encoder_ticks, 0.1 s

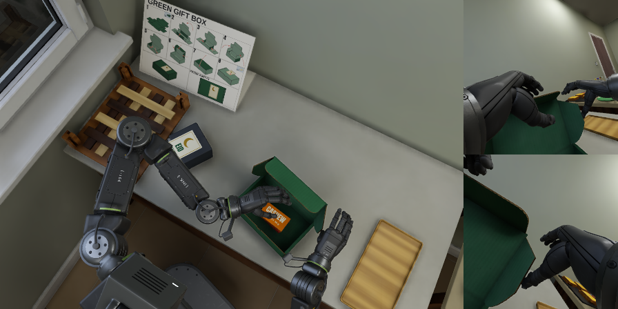R joints 18 31 -18 127 6 -47 39, 567 -152 195, 73 27 -62, 64 3 77, 80, tips 13 -7 104, 18 86 105, 4 86 106, -11 86 102, -23 85 87. L joints 94 42 -108 135 -20 -60 132, 481 -25 241, 53 -68 -50, -66 5 -75, 53, tips 12 -7 104, 18 -72 105, 3 -72 106, -11 -72 102, -23 -74 92. Torso joints 614. Base. Camera 190 -124 1316, 27 27 -93, 71 -70 0
2257,2401,1841,3495,2115,1513,2490,80,13,-7,104,18,86,105,4,86,106,-11,86,102,-23,85,87,3120,2523,818,3580,1821,1366,3550,53,12,-7,104,18,-72,105,3,-72,106,-11,-72,102,-23,-74,92,614,0,0,2048

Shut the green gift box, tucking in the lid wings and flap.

2257,2400,1841,3495,2114,1513,2490,80,14,-7,104,18,85,105,4,85,105,-11,86,102,-24,85,87,3235,2665,777,3601,1955,1588,3487,79,13,7,104,18,-86,105,3,-86,105,-11,-84,102,-23,-83,88,614,0,0,2048
